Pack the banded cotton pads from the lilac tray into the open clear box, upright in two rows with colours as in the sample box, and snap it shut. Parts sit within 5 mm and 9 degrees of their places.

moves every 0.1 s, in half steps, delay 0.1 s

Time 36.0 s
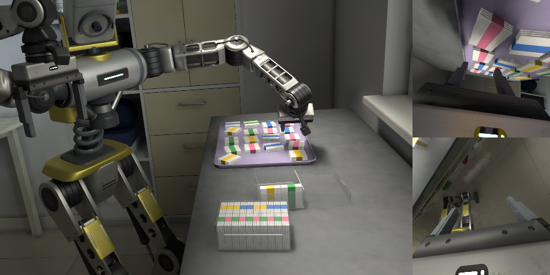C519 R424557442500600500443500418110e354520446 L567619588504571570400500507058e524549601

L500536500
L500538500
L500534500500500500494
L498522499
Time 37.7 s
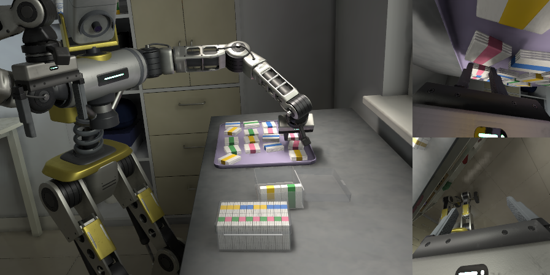C519 R424557442500600500443500418110e354520446 L567624588504571570400500507037e524551600

L490428456479500502500
L483436434469498502500
L482442426464498502500e496462509
L482448423463500503500
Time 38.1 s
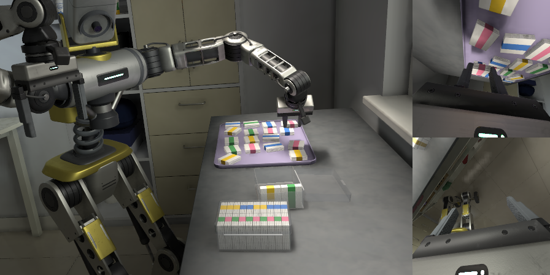C519 R424557442500600500443500418110e354520446 L565609577504583556400500506037e523542603

L480458422462500502500
L482466423462498502500
L482472423463498503500
L482478423464498502500
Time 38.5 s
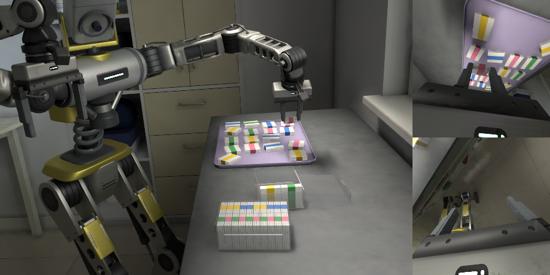C519 R424557442500600500443500418110e354520446 L560599559502595530400500506037e523539605

L482486423464500502500
L480492424462500502500
L482498426463498503500
L483500428464500502500
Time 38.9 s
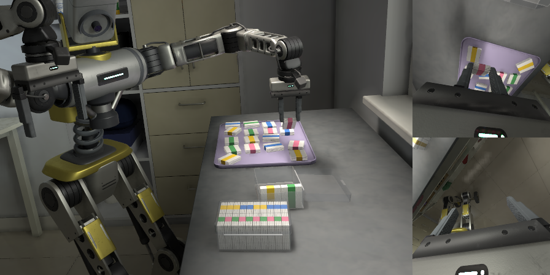C519 R424557442500600500443500418110e354520446 L556597543501600502400501505037e523540605

L482502426464500502500
L482502426464498502500
L482506423463500503500e501514498
L482506423462500502500
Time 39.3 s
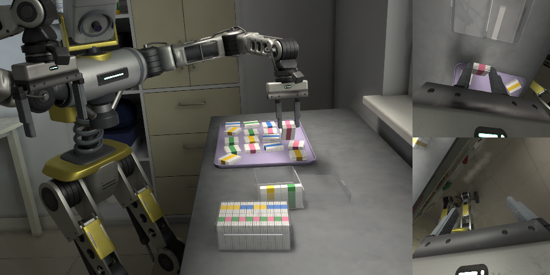C519 R424557442500600500443500418110e354520446 L552597526499597476400500504037e523543605

L480506422462500502500
L480506424462500502500
L482508423463498500500
L482508423463498500500
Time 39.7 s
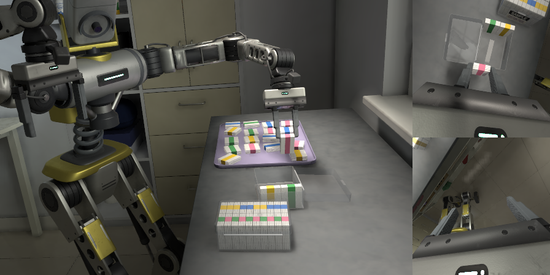C519 R424557442500600500443500418110e354520446 L548598509498586449400500504037e524549604

L483508431467500501500
L486506443472500502500
L491504464482500502500
L496502485490500500500
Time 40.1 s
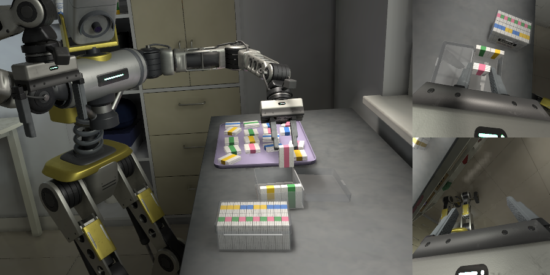C519 R424557442500600500443500418110e354520446 L544600495497572431400499503037e524555601

hold
L500500500
hold
hold
L500506490
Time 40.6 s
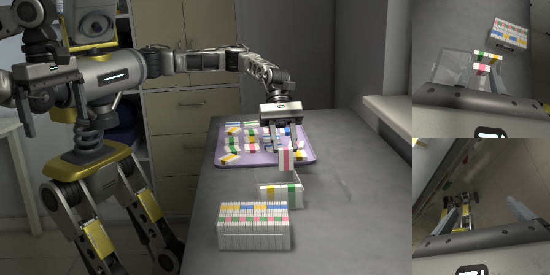C519 R424557442500600500443500418110e354520446 L544600494497571429400500503037e524556601

L499514477500498500500
L500524463
L500532456501498498500
L498542459
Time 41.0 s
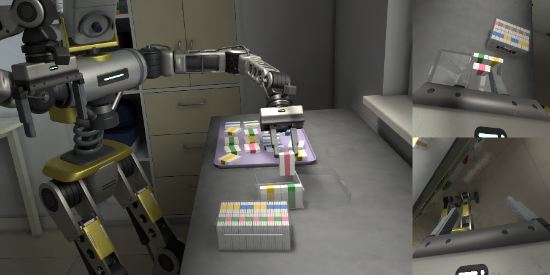C519 R424557442500600500443500418110e354520446 L544604488498571429400500502037e524558594

L499546467
L500546476
L500542480
L501530486
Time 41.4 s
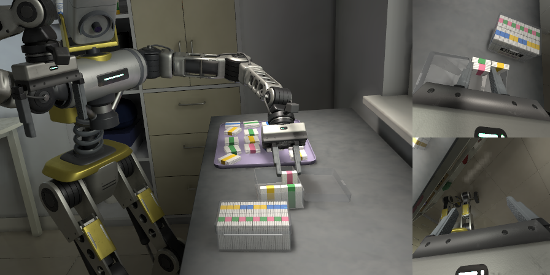C519 R424557442500600500443500418110e354520446 L544614481499571430400500502037e523563587

L500516493
L500506497
hold
hold
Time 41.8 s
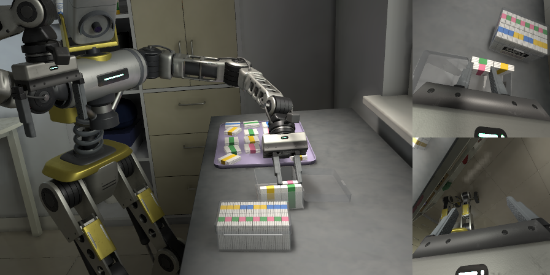C519 R424557442500600500443500418110e354520446 L544617479499571430400500502037e522564585

L500500500500500500521
hold
hold
hold
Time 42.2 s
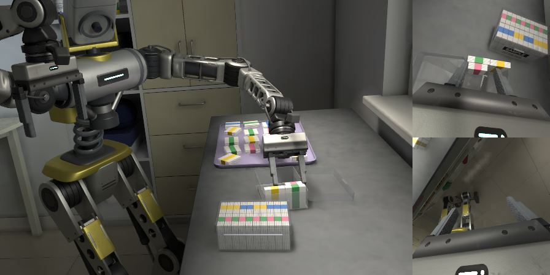C519 R424557442500600500443500418110e354520446 L544617479499571430400500502058e522564585

L500498500
L500488500
L500474503502500501500
L498462523509500501500e507462515
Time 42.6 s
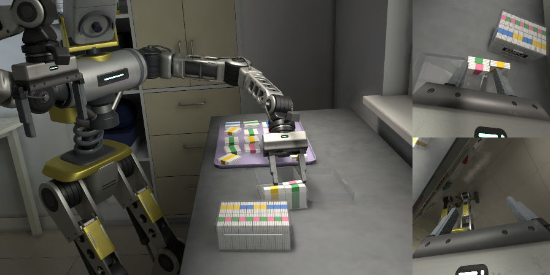C519 R424557442500600500443500418110e354520446 L544614480499571430400500502058e523563586

L495458545517500500500
L493466569527498500500
L489480583534498500500
L490486589537500500500
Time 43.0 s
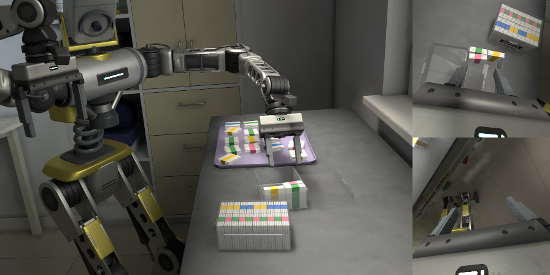C519 R424557442500600500443500418110e354520446 L543607491499581441400500501058e524554591

L491488592539500501500
L491490592538500502500
L488494592538500502500
L488496592539498501500
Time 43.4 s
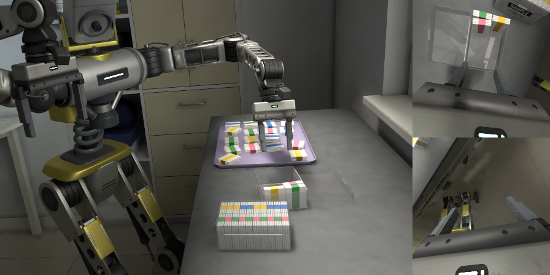C519 R424557442500600500443500418110e354520446 L540605513499595469400499500058e524545600

L489496591539498501500
L490496589536500501500
L490500586536500501500e494476518
L489502583536500501500e495480514
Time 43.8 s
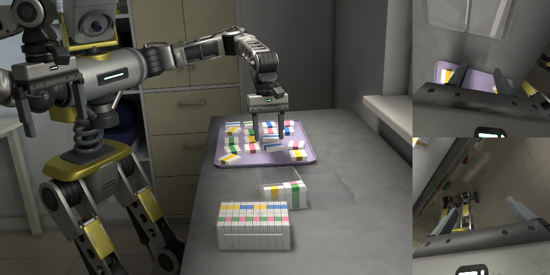C519 R424557443500600500443500418110e354520446 L538604533499600496400499499058e523540605

L491502582535500503500
L491508585536500501500
L490512589537498500500
L489514591537498500500
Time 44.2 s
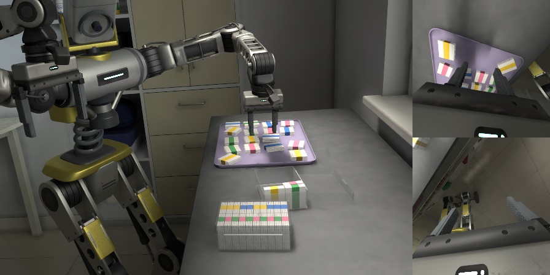C519 R424557442500600500443500418110e354520446 L536606552499597523400499498058e522538609

L490518589536500501500
L490522589536500501500
L489524591537498500500
L489528591537498500500
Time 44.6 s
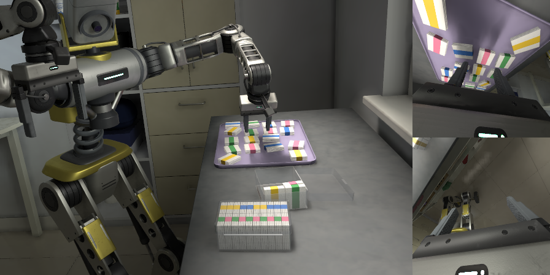C519 R424557442500600500443500418110e354520446 L533610572498587549400499497058e522540613

L490530589536500501500e500512507
L491528577533500502500e500510503
L493522561526498501500
L495514538517500500500
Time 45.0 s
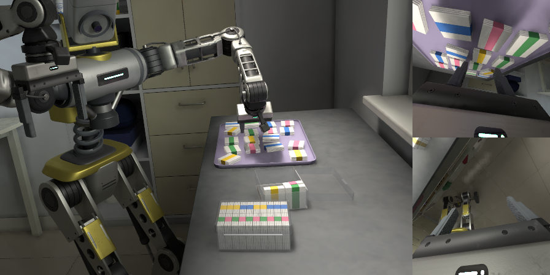C519 R424557442500600500443500418110e354520446 L532616589497573568400499496058e522543614

L499506519
L500502507
hold
hold
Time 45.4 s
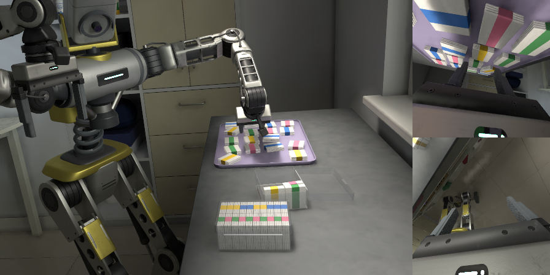C519 R424557442500600500443500418110e354520446 L531617592497571570400500497058e521543615

hold
L501508498
L501518498
L502530501
L502538501501500498500
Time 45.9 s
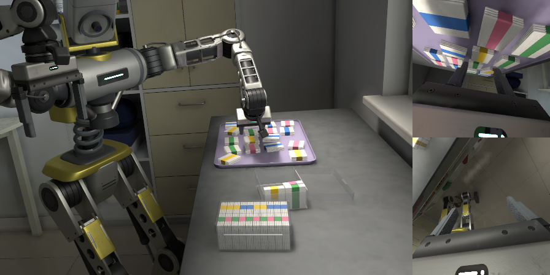C519 R424557442500600500443500418110e354520446 L531620591497571570400500497058e522545614

L502538501
L501534498500500500494
L500522500
L500510500
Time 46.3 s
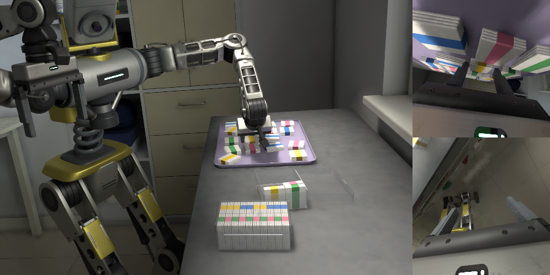C519 R424557442500600500443500418110e354520446 L532627591498570571400500497052e523549611

hold
hold
L500500500500500500484
hold
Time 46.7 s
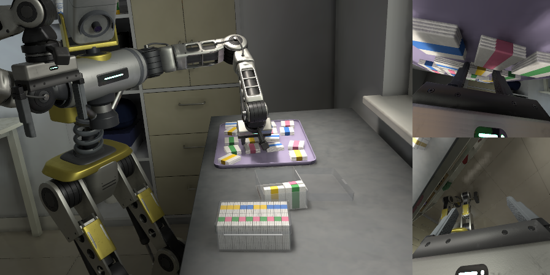C519 R424557442500600500443500418110e354520446 L532628591498570571400500497049e523549611

hold
hold
hold
hold
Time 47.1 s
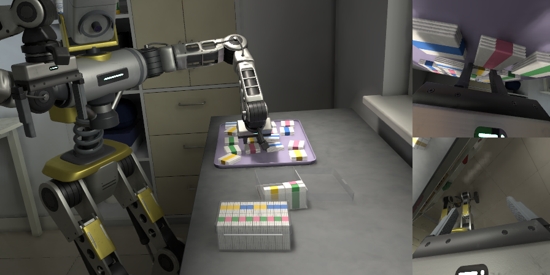C519 R424557442500600500443500418110e354520446 L532628591498570571400500497038e523549611

L500488500
L500472500
L500448490496500499500
L499430477490500500500
